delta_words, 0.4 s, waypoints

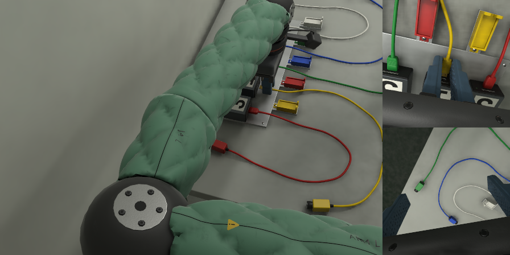R 397 503 693, 0 100 0, -91 0 -41, 110. L 75 700 616, 0 100 0, -36 0 -93, 13. Camera 730, -11 80 59, 99 14 0

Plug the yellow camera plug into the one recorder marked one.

R right 0 tipaway 0 L left 4 away 2 tipaway 0 close 7
